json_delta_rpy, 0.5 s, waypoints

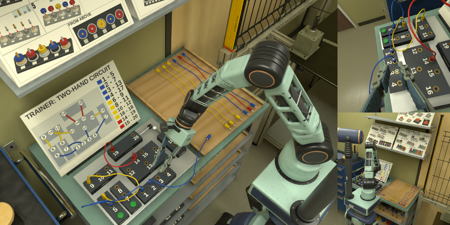R 395 303 135, 1 60 -80, 100 -1 0, 23. Base. Camera -25 697 1208, 42 -44 -80, -71 -71 1

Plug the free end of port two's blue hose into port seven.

{"arm": {"position": {"x": -0.8, "y": -95.8, "z": 77.4}, "rotation": {"roll": -25.7, "pitch": 0.6, "yaw": -0.9}}, "base": {"forward": 0.1, "left": 0.1, "turn_left": 0.0}}
